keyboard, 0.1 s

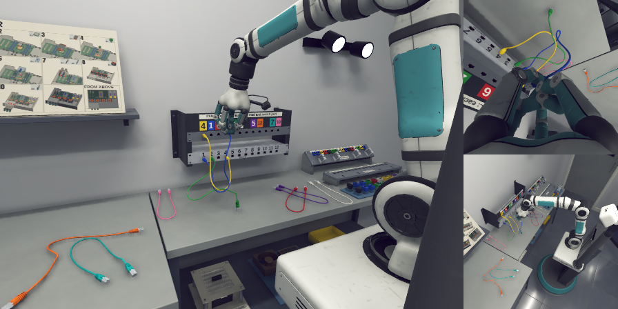R -6 147 805, -17 96 23, -92 -8 -38, 5, tips 0 -5 141, -14 5 115, 5 10 139, -8 15 142, 20 7 90. Base. Camera 1308, 0 27 96, 100 -2 0

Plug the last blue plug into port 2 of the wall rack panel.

> a7 f3 w17 i1 q4 l1 x5
